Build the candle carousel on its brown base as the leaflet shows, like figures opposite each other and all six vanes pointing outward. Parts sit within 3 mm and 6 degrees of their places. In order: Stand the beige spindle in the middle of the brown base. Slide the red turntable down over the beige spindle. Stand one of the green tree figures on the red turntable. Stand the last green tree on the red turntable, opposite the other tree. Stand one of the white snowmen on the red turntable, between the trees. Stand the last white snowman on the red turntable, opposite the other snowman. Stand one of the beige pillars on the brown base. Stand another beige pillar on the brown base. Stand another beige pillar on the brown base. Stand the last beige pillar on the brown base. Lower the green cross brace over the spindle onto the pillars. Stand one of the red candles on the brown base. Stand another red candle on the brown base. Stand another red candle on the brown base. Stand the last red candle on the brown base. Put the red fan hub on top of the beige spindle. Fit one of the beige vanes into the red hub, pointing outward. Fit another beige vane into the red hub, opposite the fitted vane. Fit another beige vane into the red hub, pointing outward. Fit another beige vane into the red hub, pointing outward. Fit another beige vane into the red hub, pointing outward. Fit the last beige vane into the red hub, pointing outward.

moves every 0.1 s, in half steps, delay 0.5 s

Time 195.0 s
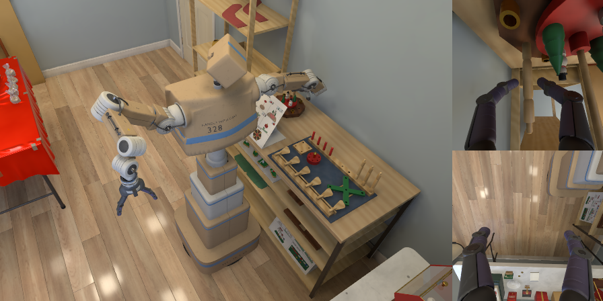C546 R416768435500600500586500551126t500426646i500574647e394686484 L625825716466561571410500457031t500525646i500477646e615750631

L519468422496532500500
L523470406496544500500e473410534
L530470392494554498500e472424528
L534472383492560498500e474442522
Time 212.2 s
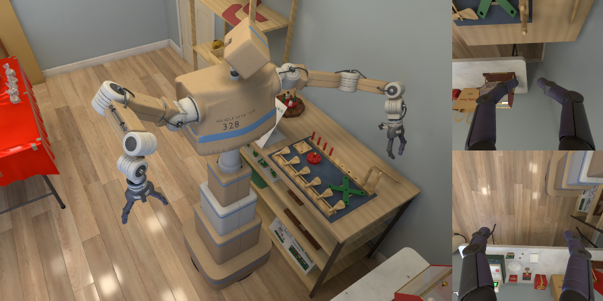C546 R434737408500600500586500552126t500426646i500574647e410656458 L702771511524588460586500552032t500525646i500476647e643712573

L490508508498494498500
L484522512496484496500
L474544522494472494500
L464566532490460492500
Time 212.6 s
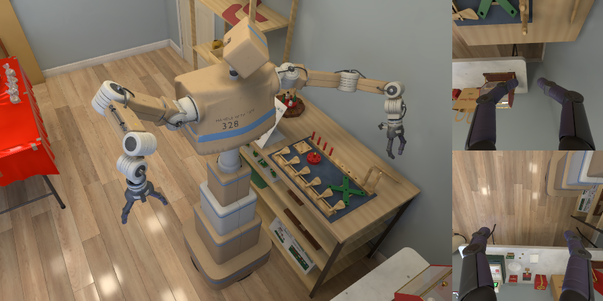C546 R434738408500600501586500552126t500426646i500574647e411656457 L702771511524588460586500552032t500525646i500476647e643712572

L453584539488450488500
L445592543486442486500
L443592541486440486500
L449590539488444486500
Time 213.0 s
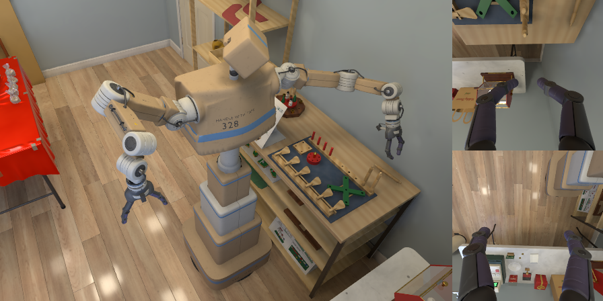C546 R433737408500600500586500552126t500426646i500574647e410656458 L701773512528587460583499556032t500525646i500476647e642714576

L460586533492456486500
L468586526496466490500
L478580518498476492500
L486566510500486496500
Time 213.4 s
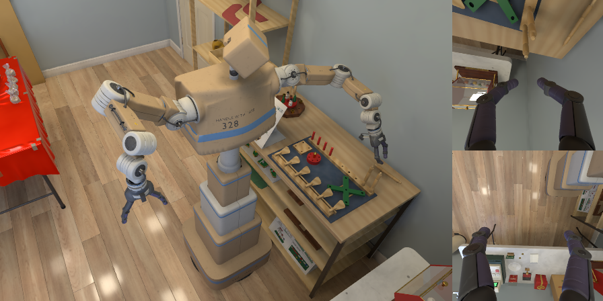C546 R433737408500600500586500552126t500426646i500574647e411656457 L693789519546582467560498580032t500525646i500476647e638717591

L494542506
L498520504500498498500
L498508502
hold
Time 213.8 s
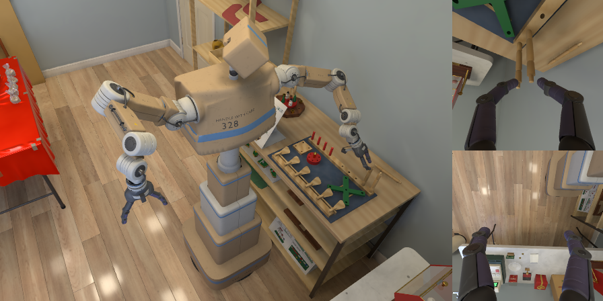C546 R433737408500600500586500552126t500426646i500574647e411656457 L685807526562576480531500595032t500525646i500476647e636726592

L498498500
hold
hold
hold
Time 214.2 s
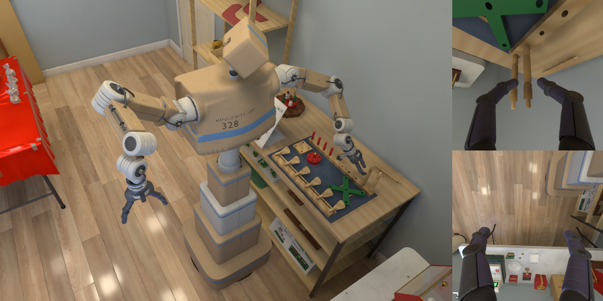C546 R433737408500600500586500552126t500426646i500574647e411656457 L684818528565575484524500597032t500525646i500476647e634733590

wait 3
L500498502
hold
L500496502
hold
hold
L502502502i500501500
L508508500t500496499i500507498
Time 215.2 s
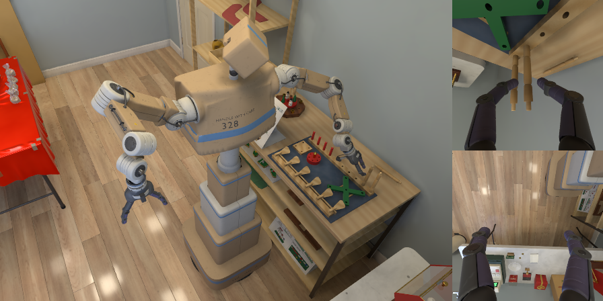C546 R433737408500600500586500552126t500426646i500574647e411656457 L684818527565574484524500597032t500525646i500476647e634734590

L516518498t500498500i500502500
L520524496t500495499i500509498
L522526496t500502501i500499501
L520522496t500500501i500498501
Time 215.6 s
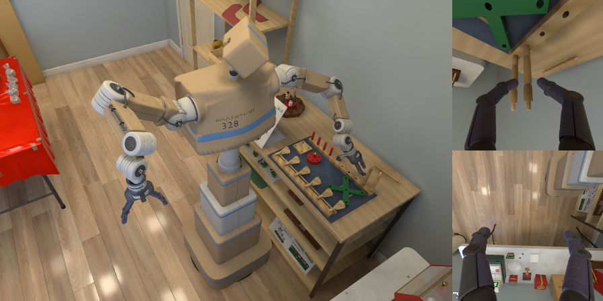C546 R433737408500600500586500552126t500426646i500574647e411656457 L684818528565574484524500597032t500525646i500476647e634734590

L514514500t500501501i500496501
L506508500
L502502500
L502500500
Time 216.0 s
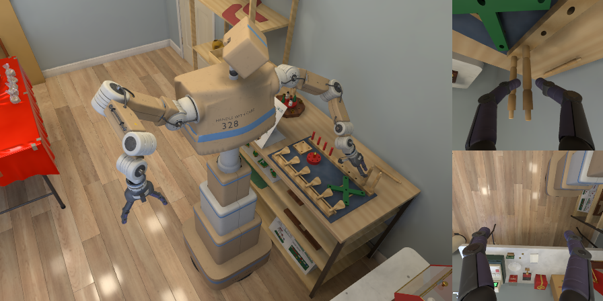C546 R433737408500600500586500552126t500426646i500574647e411656457 L688823527565574484524500597022t500521645i500482646e633737587

hold
hold
hold
hold
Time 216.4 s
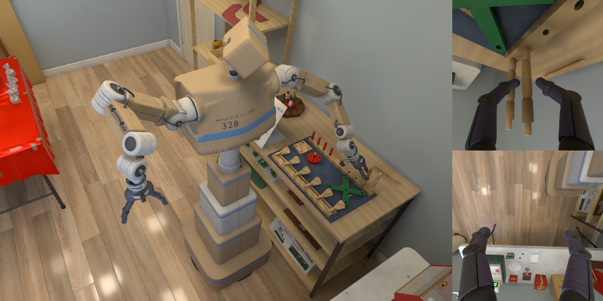C546 R433737408500600500586500552126t500426646i500574647e411656457 L690826526565574484524500597026t500522646i500479647e632740585

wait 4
L498496500
hold
L498498500
hold
hold
hold
Lt500495500i500505500
hold
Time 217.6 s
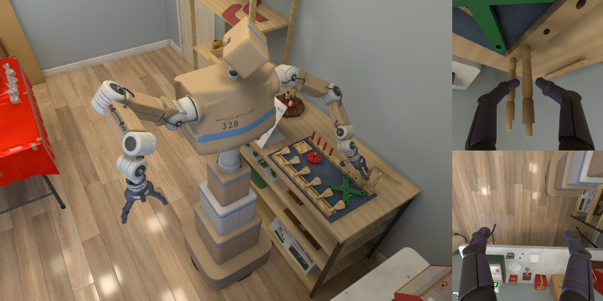C546 R433737408500600500586500552126t500426646i500574647e411656457 L691826526565574484524500597027t500522646i500479647e632740584

Lt500495500i500505500
Lt500495500i500505500
Lt500495500i500505500
Lt500499500i500501500
Lt500494497i500510496
Lt500488494i500519491
